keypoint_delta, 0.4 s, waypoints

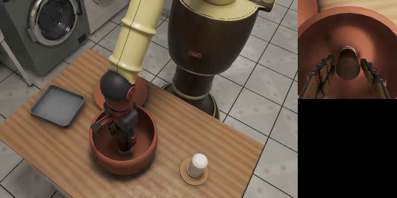R -55 751 357, 1 100 0, 72 0 -70, 62. Camera 864, 3 83 56, 100 -4 0

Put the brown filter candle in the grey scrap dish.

R501502498524499514473500488
